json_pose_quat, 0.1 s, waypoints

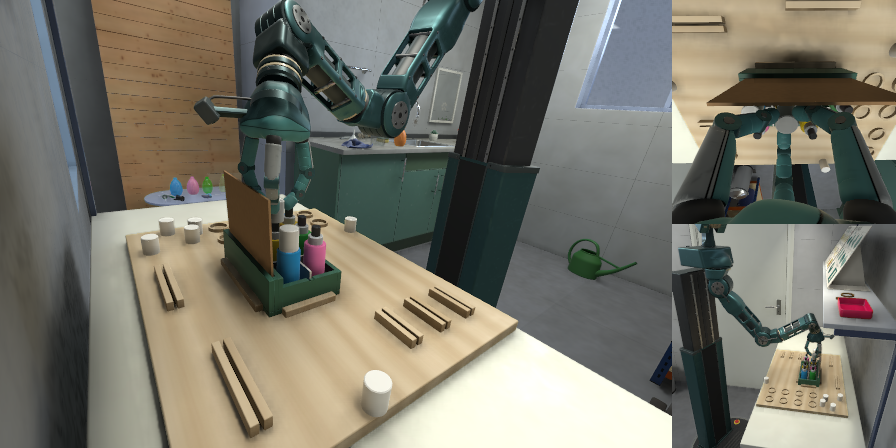R 496 281 1020, 3 0 -100, -18 -98 0, 20, tips 0 -15 151, 17 10 151, -18 10 151. Base. Camera 536 728 1158, -27 -89 -35, -96 27 8
{"arm": {"position": [0.496, 0.281, 1.020], "rotation": [0.001, 0.996, -0.089, 0.014], "gripper": 0.020, "thumb": [0.000, -0.015, 0.151], "index": [0.017, 0.010, 0.151], "middle": [-0.018, 0.010, 0.151]}, "base": [0.000, 0.000, 0.000]}

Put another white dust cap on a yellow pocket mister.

{"arm": {"position": [0.496, 0.283, 0.990], "rotation": [-0.004, 0.996, -0.090, 0.019], "gripper": 0.006, "thumb": [0.000, 0.005, 0.139], "index": [-0.014, -0.006, 0.130], "middle": [0.013, -0.006, 0.130]}}
